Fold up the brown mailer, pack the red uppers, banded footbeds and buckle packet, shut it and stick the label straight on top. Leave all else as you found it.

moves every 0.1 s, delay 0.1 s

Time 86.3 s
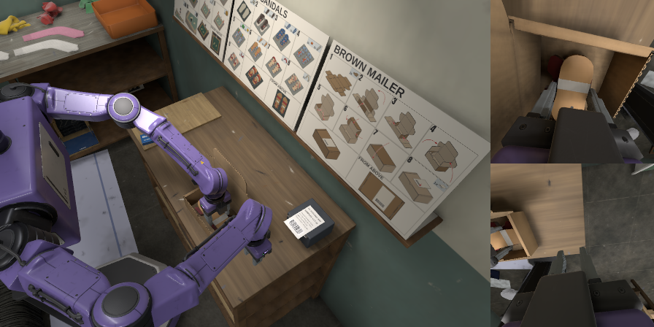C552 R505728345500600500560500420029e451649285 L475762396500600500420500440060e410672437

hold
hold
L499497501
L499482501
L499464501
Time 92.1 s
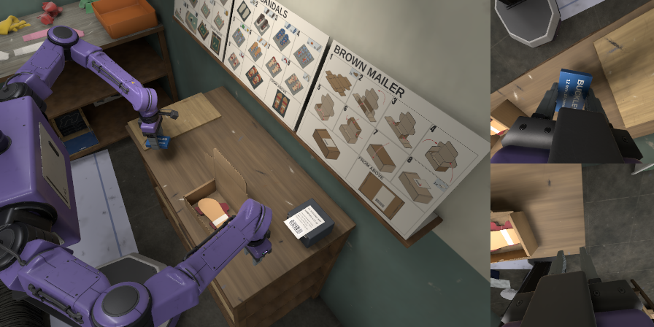C552 R505728345500600500560500420029e451649285 L416741464499600501515499599051e347656505

L541500432499532499500e573499474
L542500433499531499500e569501469
L542500434499529499500e566504463
L545500436499525499500e563507457
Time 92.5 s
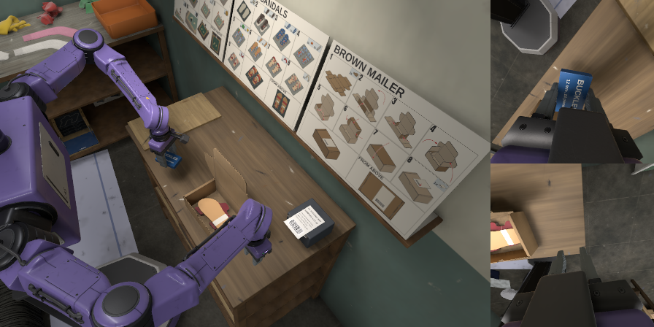C552 R505728345500600500560500420029e451649285 L431741440499600501552499585051e377656495

L549501437499521499500e558510454
L556501436499517499500e557512445
L561501433499515499500e556514436
L564502432500514499500e550518428
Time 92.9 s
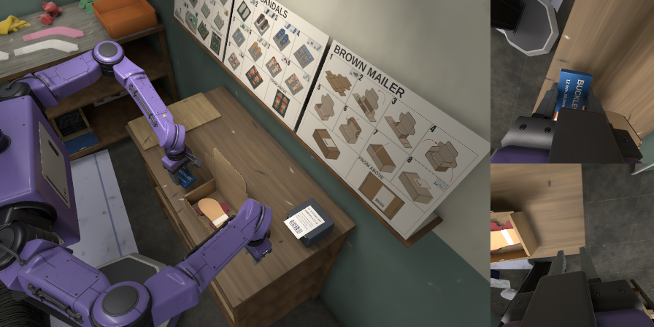C552 R505728345500600500560500420029e451648285 L446742422499600501568500573051e391658483

L562501433500514499500e541519426
L553501443500512499500
L541501456499509498500
L526500473499505498500
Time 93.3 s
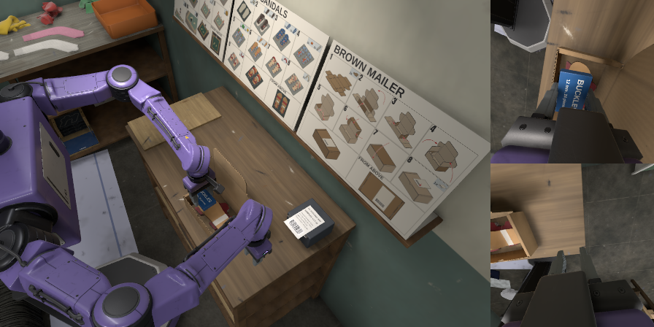C552 R505728345500600500560500420029e451649285 L465743401498600501578501562051e406664459

L514500488
hold
hold
hold
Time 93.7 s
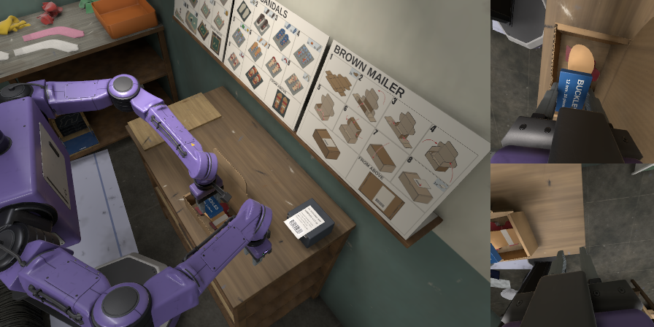C552 R505728345500600500560500420029e450649285 L469743397500600501580500560051e409666450

hold
hold
hold
hold
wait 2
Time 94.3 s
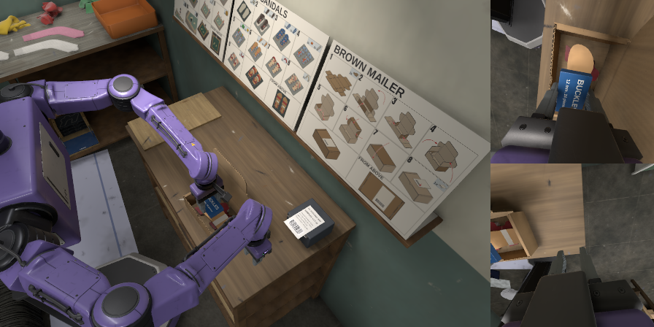C552 R505728345500600500560500420029e451649285 L470743397500600501580500560051e409666450

hold
L504512503500501500500
L508525506
L508536507500502500500
L506538504
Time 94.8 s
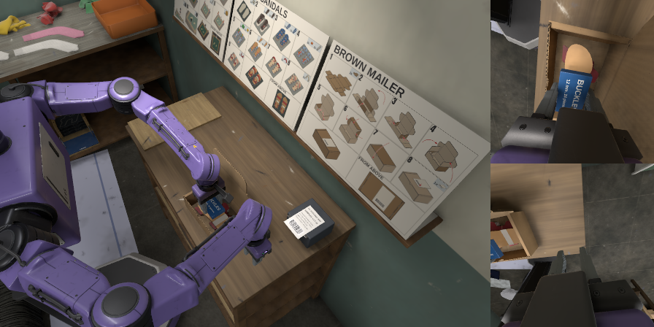C552 R505728345500600500560500420029e451649285 L471747398499600501580500559051e409668449

L503534502e498522490
L501527501e498519492
L500517500
L500509500500500499513
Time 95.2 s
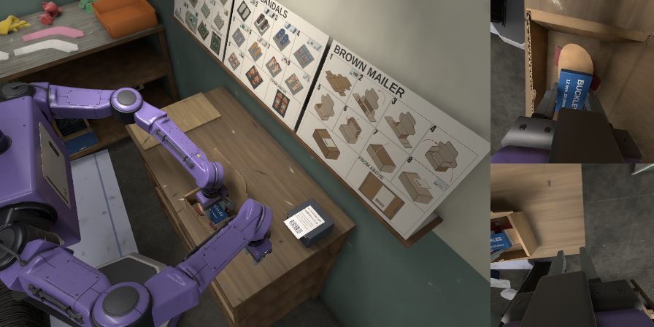C552 R505728345500600500560500420029e451648285 L472758399499600501581500558051e409675446

L500503500
hold
hold
L500497500
L499481500500499500500
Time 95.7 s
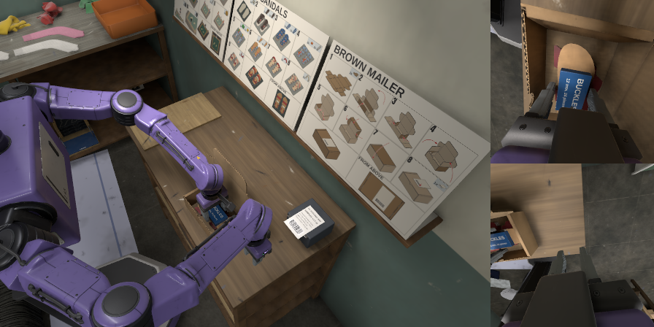C552 R505728345500600500560500420029e451648285 L472759399500600501581500558064e408676445

L499463501499498500500
L497449502497493497500
L494447504494487493500e493467540
L489454508489475488500e485468554
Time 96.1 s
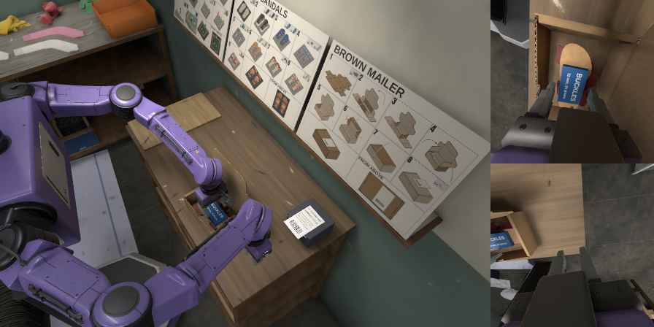C552 R505728345500600500560500420029e451648285 L472751399501600500580499560064e409670449

L485463513484465483494e476472564
L482471517480456479500e467476568
L480475519478452476492e461480565
L478477519476451475500e461487555
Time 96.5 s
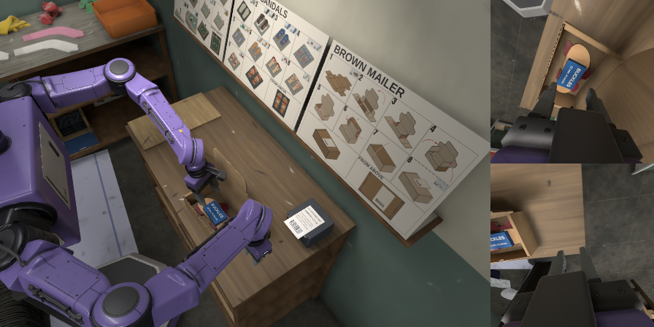C552 R505728345500600500560500420029e451648285 L469737403520597490555498584058e403661468

L478477519475451476495e462497546
L479478520474453480500e463508540
Re500500500 L480479520472455485497e463517535
L484483520467460495500
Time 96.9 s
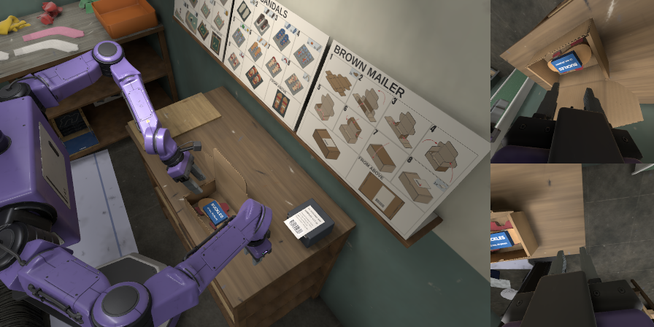C552 R505728345500600500560500420029e451648285 L461729410556582486499518598046e387660487

L488486519462466505500
L492490518459468512500
L495491516458467517500
L496492513459463518500e474510514
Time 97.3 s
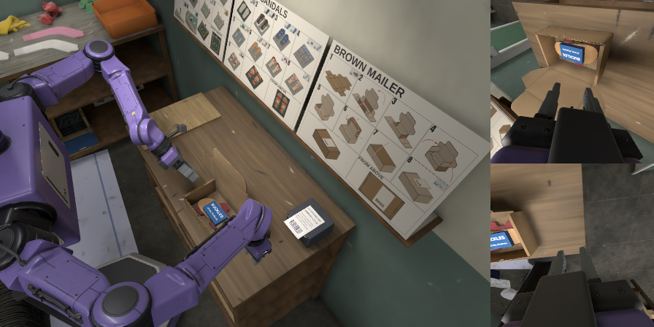C552 R505728345500600500560500420029e451649285 L457725415560577478465550579046e377663494

L497492512460460519500
L496493511461458520500
L497493511462457520500
L497493511462457520500e482508507
